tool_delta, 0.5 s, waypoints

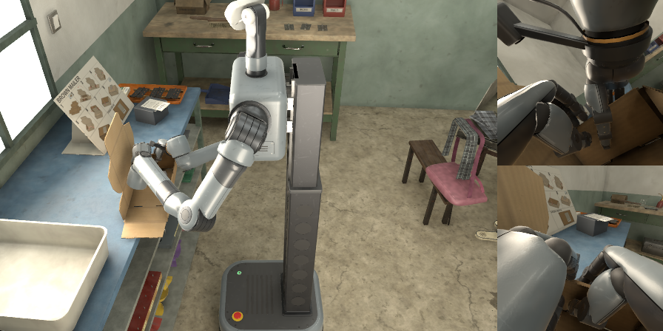R -406 1098 1482, -55 83 5, -6 -10 99, 4, tips 18 25 122, 23 46 123, 6 45 123, -12 46 120. L -424 1062 1453, -11 70 70, 10 71 -70, 17, tips 17 -30 123, 25 -63 125, 6 -64 125, -14 -63 121. Base. Camera 1981, -1 61 79, 100 2 0

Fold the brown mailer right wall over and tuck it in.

R500500500500500500496t502514497i499491496m500495497r500500500 L499498494500500500499t500500500i500500499m500501499r500500500 B500500500
